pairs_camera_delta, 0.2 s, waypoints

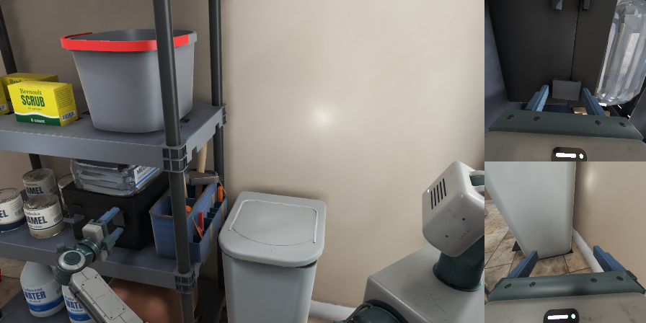R 489 548 1297, -86 6 51, 45 -41 80, 110. L -388 184 1096, 26 -43 86, 0 -89 -45, 66. Camera 1297, 0 -91 -42

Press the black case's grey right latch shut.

R: position x=+0 y=+0 z=+0 rotation rx=+0.0 ry=+0.0 rz=+0.0 | L: position x=+1 y=-3 z=+6 rotation rx=+0.2 ry=+0.2 rz=-0.5
